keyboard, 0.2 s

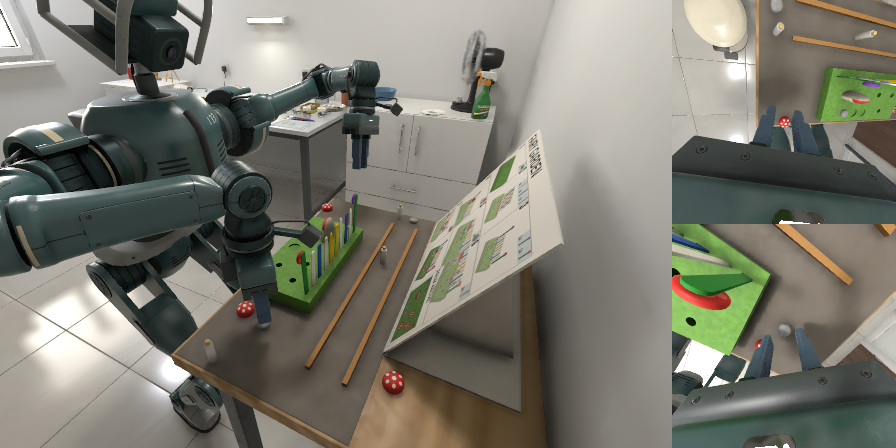R -118 383 353, 0 100 0, 34 0 -94, 32. L 63 300 758, -2 96 -27, -54 -24 -81, 24. Base. Camera 432, 0 54 84, 100 0 0

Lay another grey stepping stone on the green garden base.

R> a1 f11 s1
